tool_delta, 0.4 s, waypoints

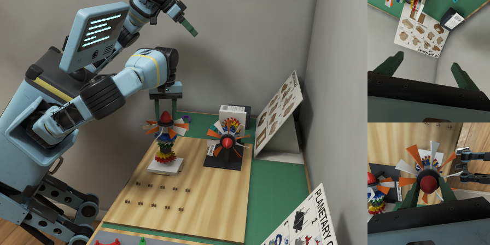R -56 493 1204, 0 100 0, -99 0 -15, 45. L 36 236 1464, 70 71 8, -11 0 99, 110. Base. Camera 1503, 1 39 92, 100 -2 0

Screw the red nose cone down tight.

R500500501500499444506 L500500500 B500500500
